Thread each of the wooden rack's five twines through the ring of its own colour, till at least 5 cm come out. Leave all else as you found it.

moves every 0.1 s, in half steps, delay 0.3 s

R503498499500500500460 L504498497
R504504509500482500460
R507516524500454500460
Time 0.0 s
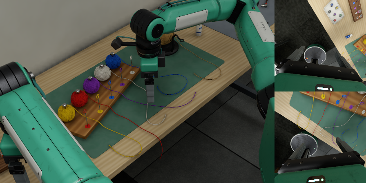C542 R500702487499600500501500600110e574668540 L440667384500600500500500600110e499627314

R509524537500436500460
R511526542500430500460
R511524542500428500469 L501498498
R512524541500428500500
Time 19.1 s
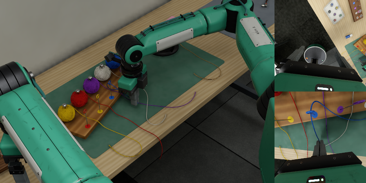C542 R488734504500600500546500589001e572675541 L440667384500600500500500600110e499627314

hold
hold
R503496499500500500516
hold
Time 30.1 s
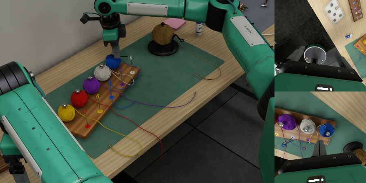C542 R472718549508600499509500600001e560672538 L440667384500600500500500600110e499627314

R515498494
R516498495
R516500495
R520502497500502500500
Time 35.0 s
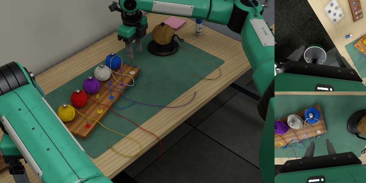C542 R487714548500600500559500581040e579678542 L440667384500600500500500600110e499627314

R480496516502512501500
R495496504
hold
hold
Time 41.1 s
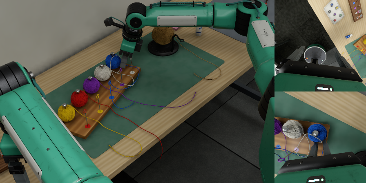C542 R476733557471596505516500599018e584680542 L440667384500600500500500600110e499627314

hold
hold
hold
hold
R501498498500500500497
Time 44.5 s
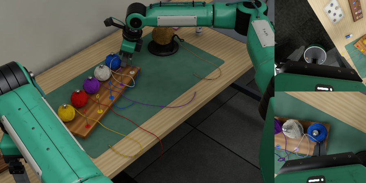C542 R476733557471596505516500599001e584680542 L440667384500600500500500600110e499627314

R501496498e496498500
Re496498500
R503498499e496500500
Re496500500
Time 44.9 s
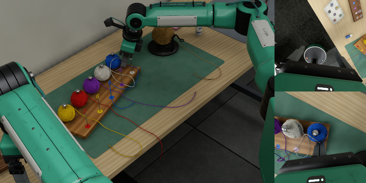C542 R476733557471596505516500599001e584680542 L440667384500600500500500600110e499627314

Re496500500
Re496500500
Re496500500
Re496500500
Re498498499
R503498499e498498499
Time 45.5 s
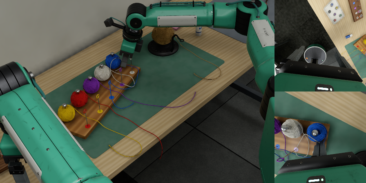C542 R476733557471596505516500599001e584680542 L440667384500600500500500600110e499627314

R504498497e498498499
R508478490498504495500e488500500
R512456482496510486500e479500500
R508440477495516477500
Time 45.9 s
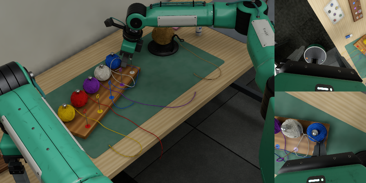C542 R476733557471596505516500599001e584679542 L440667384500600500500500600110e499627314

R501434478492520468500
R495430472488526459500
R495424463484532450500
R500416454481532444500
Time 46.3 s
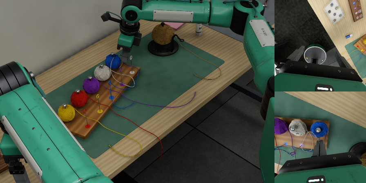C542 R477722553487599503527501596001e577678542 L440667384500600500500500600110e499627314

R515410456478520445500e402424467
R530406462478508449500e435346455
R542394468477504451500e443298434
R553388470477504451500e425234379 Le496504507
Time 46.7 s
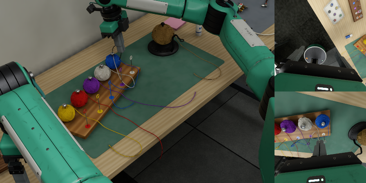C542 R477709546518598490544501590001e559675538 L440667384500600500500500600110e499627314

R566398470483500456500e448258383 Le496506507
R580426466487492465500e486310410 Le496506507
R586478456488478475500e519406465 Le496504507
R582518447490472476500e520438479 Le498504508
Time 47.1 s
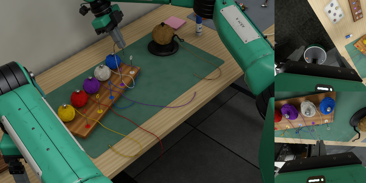C542 R481695537542589480542500591001e550647530 L440667384501600500500500600110e499627313

R567526436493476476500e506430472 Le497504505
R553530429495482477500e490416460 Le497504505
R544534424496484482500e498514504
R540540424497486489500
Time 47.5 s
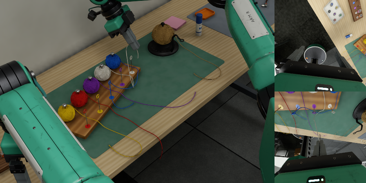C542 R492696526547587485529501596001e559647532 L440667385500600500500500600110e499627314

R527544421499486497500
R519548419500486500500
R519550419499486502500
R521554425497482501500
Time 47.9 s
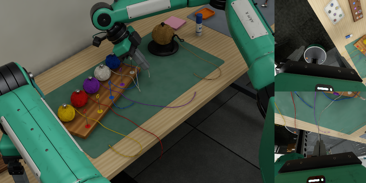C542 R499704510556582490517500599001e560649534 L440667384500600500500500600110e499627313

R520564434497478501500
R519572444499472502500
R520576456499466502500
R520572468500464500500
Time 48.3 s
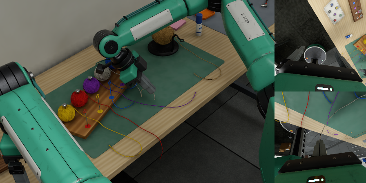C542 R503715494557582497504500600001e556650533 L440667384500600500500500600110e499627314

R519562483500464500500
R512544495499470502500
R507522499499482502500
hold
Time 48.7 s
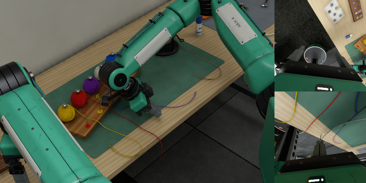C542 R506731486556582512480500598001e547651530 L440667384500600500500500600110e499627314

hold
hold
hold
hold
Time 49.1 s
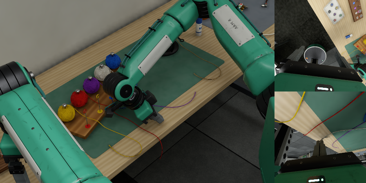C542 R507736486554582518469500595001e544652529 L440667384500600500500500600110e499627314

R499496497
hold
R501498498
hold
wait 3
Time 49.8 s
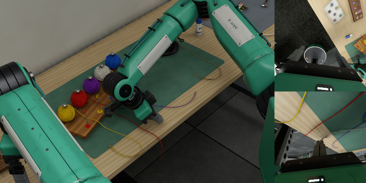C542 R507736486554582517469500595001e544652529 L440667384500600500500500600110e499627314

hold
R501502498
R501506498500500500523e496514503
hold
R503502499
hold
R501498498500502504500
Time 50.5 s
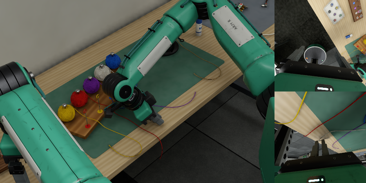C542 R507737486554582517469501595021e544653529 L440667384500600500500500600110e499627314

R491494495496508523500e537532525
R483492493493514542500e568560542
R482490495488516551500e585574544
R480488496487516552500e585568535
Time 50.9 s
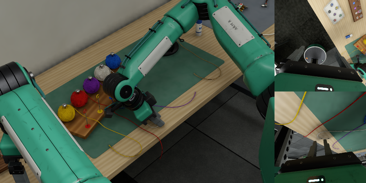C542 R506737485551584516470500595024e544654530 L440667384500600500500500600110e499627314

R478490495487518552500e585558528
R479490493486516550500e579544518
R489492496492510532500
hold
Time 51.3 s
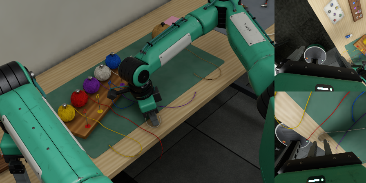C542 R501735485514599503484499599024e566671540 L440667384500600500500500600110e499627314

hold
R501498498
hold
hold
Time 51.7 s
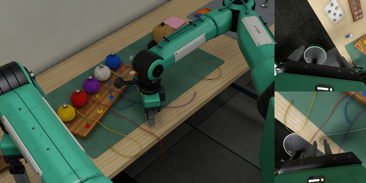C542 R500734484500600499489501599024e573675541 L440667384500600500500500600110e499627314

R504498497
R505500498
hold
R503498499
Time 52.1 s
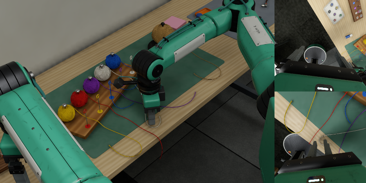C542 R500734484500600499488501599024e573674541 L440667384500600500500500600110e499627314

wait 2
R506512497500500500493
R510524494
R511528492
R508524493
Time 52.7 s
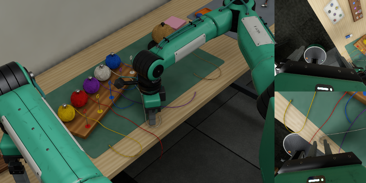C542 R500734484500600499488501599024e574675541 L440667384500600500500500600110e499627314

R507514495
hold
hold
hold
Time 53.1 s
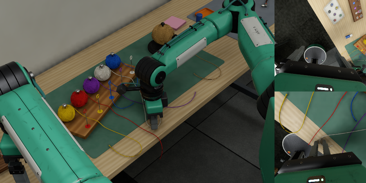C542 R502740483500600499488501599017e574676541 L440667384500600500500500600110e499627314

R501500498
R501504498
R501508498
R501498498
hold
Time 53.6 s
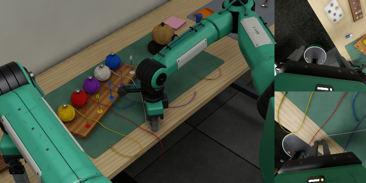C542 R502741483500600499488501599017e574676541 L440667384500600500500500600110e499627314

hold
hold
hold
hold
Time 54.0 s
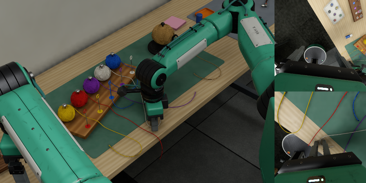C542 R502741483500600499488501599017e574676541 L440667384500600500500500600110e499627314

R503498499500500500491
hold
hold
hold
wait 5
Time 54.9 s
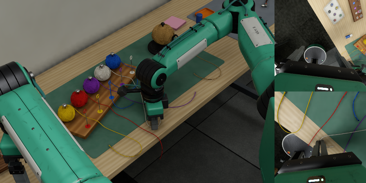C542 R502741483500600499488501599006e574676541 L440667384500600500500500600110e499627314

hold
R501498498500500500497
hold
hold
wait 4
